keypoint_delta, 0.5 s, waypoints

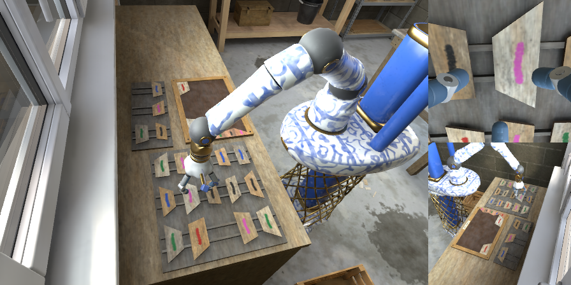R 10 728 443, -3 100 -2, -95 -2 30, 68, tips 0 -41 147, 37 21 146, -36 21 147. Base. Camera 781, 7 76 65, 100 -10 0

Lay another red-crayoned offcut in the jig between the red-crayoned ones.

R507512375505497501505501501t500500500i500500500m500500500 B500500500
